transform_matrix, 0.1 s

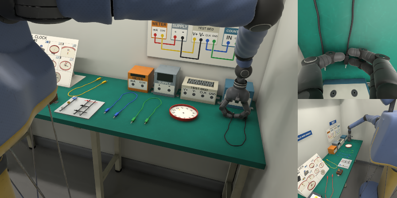R 638 -851 2, 4 -1 -100, 22 98 0, 9, tips 0 -19 158, 15 11 159, -15 14 160. Base. Camera -487 -603 660, 87 15 -47, 19 -98 4
matrix: -0.975 0.219 0.043 0.638 0.219 0.976 -0.008 -0.851 -0.043 0.001 -0.999 0.002; gripper: 0.009; thumb: 0.000 -0.019 0.158; index: 0.015 0.011 0.159; middle: -0.015 0.014 0.160
base: 0.000 0.000 0.000

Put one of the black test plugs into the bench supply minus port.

matrix: -0.975 0.217 0.043 0.637 0.217 0.976 -0.010 -0.852 -0.044 -0.001 -0.999 0.000; gripper: 0.000; thumb: 0.000 -0.004 0.149; index: 0.015 0.001 0.153; middle: -0.015 0.002 0.153
